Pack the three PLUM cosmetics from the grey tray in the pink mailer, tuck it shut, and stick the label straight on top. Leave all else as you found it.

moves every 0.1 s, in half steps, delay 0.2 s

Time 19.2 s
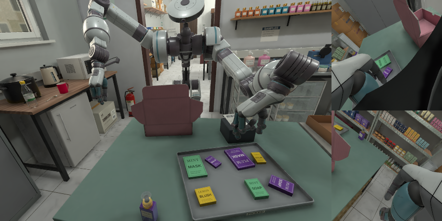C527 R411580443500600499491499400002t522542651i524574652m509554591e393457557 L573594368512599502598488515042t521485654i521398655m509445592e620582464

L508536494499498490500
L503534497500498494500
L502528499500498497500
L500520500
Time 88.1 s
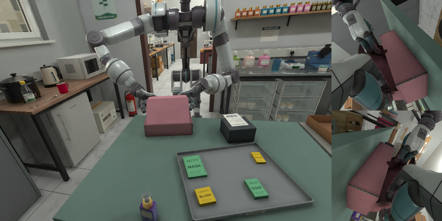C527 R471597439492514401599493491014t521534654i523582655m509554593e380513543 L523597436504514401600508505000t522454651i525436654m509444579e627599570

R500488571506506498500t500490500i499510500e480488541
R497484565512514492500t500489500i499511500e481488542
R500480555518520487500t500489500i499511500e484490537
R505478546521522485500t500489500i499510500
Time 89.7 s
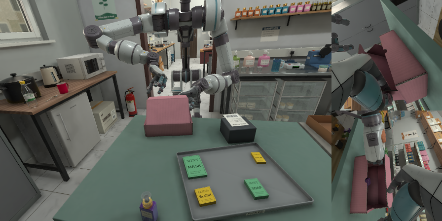C527 R479581467461567437574482435048t521511654i521605655m509554593e377505547 L523597436504514401600508505000t522454651i525436654m509444579e627599570

R518480475524526485500e523480447
R517478470524526485500
R517482470525524484500
R515484469525524484500
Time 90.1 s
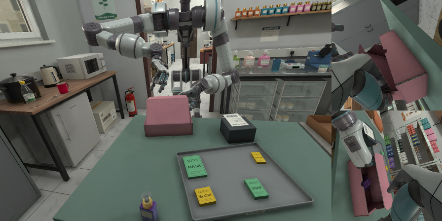C527 R483575463460582460557488419048t521511654i521605655m509554593e381501536 L523597436504514401600508506000t522454651i525436654m509444579e627599570

R515486469524526485500
R516490466524526485500
R514490464524524485500
R513492463524524485500e524484467
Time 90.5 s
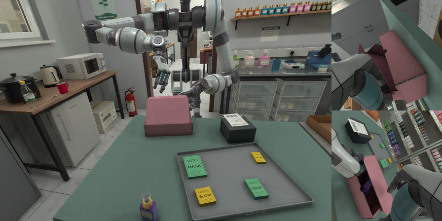C527 R486573458465592483540498408048t521511654i521605655m509554593e387497527 L523597436504514401600508506000t522454651i525436654m509444579e627599570

R513494463524524485500e526486465
R515496461524526485500e523492468
R515500461523526483500e525500468
R515498459523524483500
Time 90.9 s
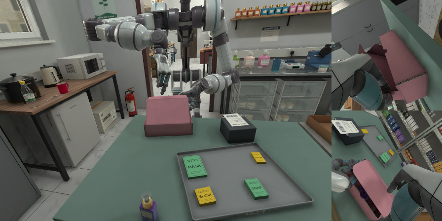C527 R490571451474596505524512404048t521511654i521605655m509554593e392494519 L523597436504514401600508506000t522454651i525436654m509444579e627599570

R515504456524524485500
R517508455524524485500
R517516455521524485500
R515524456520522486500
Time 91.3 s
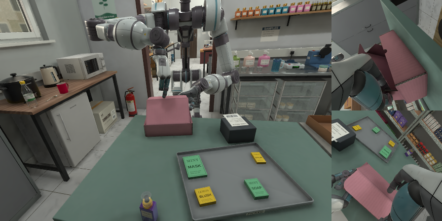C527 R494572443488596526508527404048t521511654i521605655m509554593e397495513 L523597436504514401600508506000t522454651i525436654m509444579e627599570

R510538465514516491500 L499502498
R508546478e520518486
R502544490
R500532497499500498500
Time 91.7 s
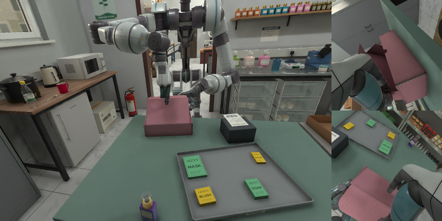C527 R497576436500592538499538408048t521511654i521605655m509554593e404499507 L523597436504514401600508506000t522454651i525436654m509444579e627599570

R498520501
hold
R500504500 Lt498488496i503514494
Ri500501500
